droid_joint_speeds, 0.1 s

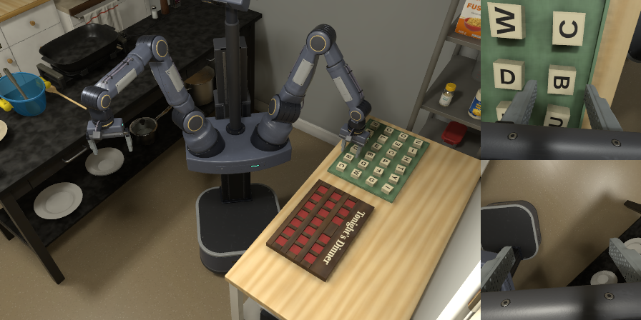R joints 60 -4 29 83 -15 90 -33, 311 -465 299, 0 0 -100, 0 -100 0, 110. L joints 4 1 -53 123 -15 41 -88, 210 462 58, 0 0 -100, -68 -74 0, 54. Torso joints 499. Base. Camera 1422 -132 1338, -69 7 -72, 12 99 -2

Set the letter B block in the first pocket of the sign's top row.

[0.00, 0.01, 0.01, -0.01, 0.00, 0.00, 0.01, 0.00, 0.09, 0.18, -0.03, 0.04, 0.21, -0.19, -0.20, 0.51, -0.001, 0.000, 0.000, 0.00]
